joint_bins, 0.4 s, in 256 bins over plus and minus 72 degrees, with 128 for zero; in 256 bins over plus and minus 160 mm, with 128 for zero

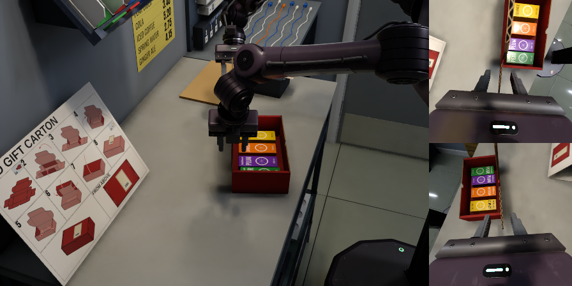R joints 107 49 -124 77 -42 46 -131, 594 -221 160, 6 64 -77, 100 -10 0, 44. L joints 112 17 -131 65 -48 46 -126, 627 95 173, -3 -34 -94, -99 10 0, 44. Torso joints 765. Base. Camera 727 1039 891, -5 -80 -60, -100 6 -1

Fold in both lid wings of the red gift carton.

127 127 128 127 128 129 128 10 127 127 128 127 128 129 128 10 128 128 128 128
